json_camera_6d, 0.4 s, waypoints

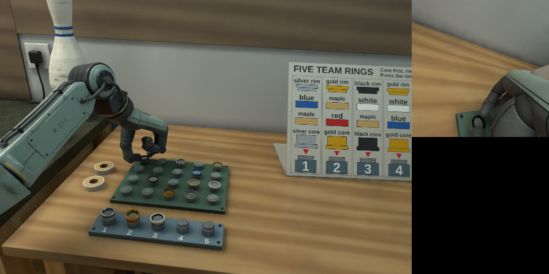R -158 58 784, -4 91 42, 73 -27 63, 9, tips 23 35 129, 24 74 131, 8 53 80, -13 50 71. Camera 414, 4 -90 -42
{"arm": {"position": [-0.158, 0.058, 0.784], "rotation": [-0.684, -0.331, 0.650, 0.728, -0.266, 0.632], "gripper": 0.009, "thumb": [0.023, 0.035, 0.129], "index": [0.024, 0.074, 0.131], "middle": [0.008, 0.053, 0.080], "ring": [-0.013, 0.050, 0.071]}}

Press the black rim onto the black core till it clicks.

{"arm": {"position": [-0.157, 0.053, 0.782], "rotation": [-0.687, -0.327, 0.649, 0.726, -0.271, 0.632], "gripper": 0.000, "thumb": [0.023, 0.039, 0.128], "index": [0.025, 0.070, 0.130], "middle": [0.008, 0.054, 0.078], "ring": [-0.013, 0.051, 0.069]}}
